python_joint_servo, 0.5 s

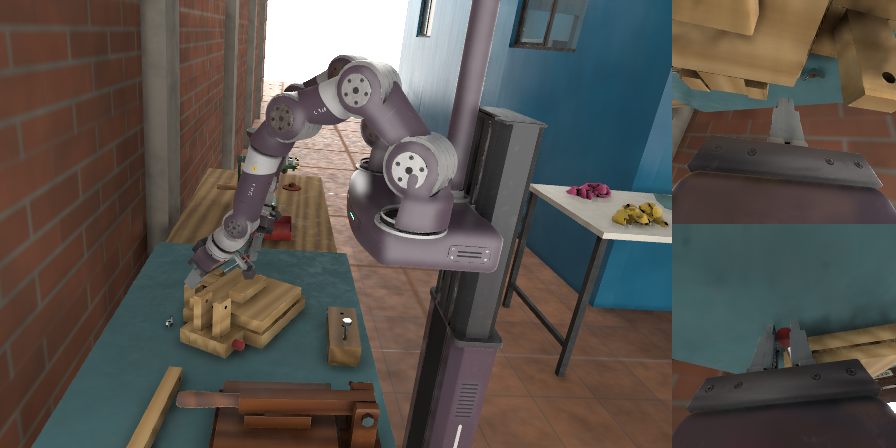R joints 37 49 60 55 -135 -29 37, 391 -339 55, 14 33 -93, -90 43 1, 20. L joints -32 46 57 58 14 -17 -9, 497 -67 102, 52 -24 -82, 44 90 2, 0. Torso joints 869. Base. Camera 271 1008 683, -9 -93 -35, -99 5 10
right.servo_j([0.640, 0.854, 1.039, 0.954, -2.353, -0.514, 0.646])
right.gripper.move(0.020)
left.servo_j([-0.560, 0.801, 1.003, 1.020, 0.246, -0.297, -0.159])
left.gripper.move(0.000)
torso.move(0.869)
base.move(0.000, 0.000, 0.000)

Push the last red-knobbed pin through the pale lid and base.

right.servo_j([0.627, 0.837, 1.057, 0.954, -2.329, -0.490, 0.630])
right.gripper.move(0.000)
left.servo_j([-0.573, 1.041, 0.896, 0.851, 0.273, -0.264, -0.169])
